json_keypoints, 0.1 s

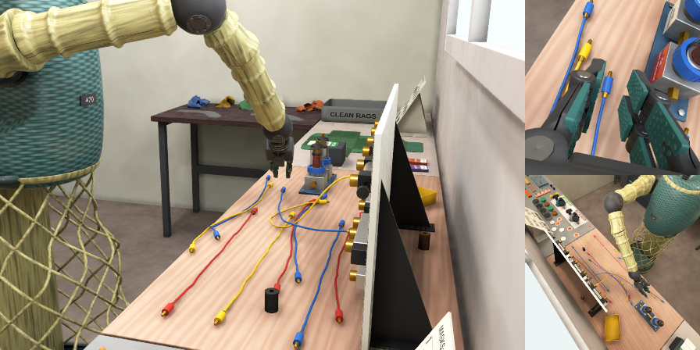R 576 436 91, -16 70 -70, 98 22 0, 26. Camera 1089 -1113 527, -34 90 -27, 94 35 0
{"arm": {"points": [594.4, 352.9, 174.8, 553.2, 431.3, 90.5, 598.2, 441.5, 90.7]}}

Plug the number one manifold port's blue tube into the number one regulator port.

{"arm": {"points": [590.9, 364.6, 164.6, 549.8, 443.1, 80.4, 594.8, 453.2, 80.5]}}
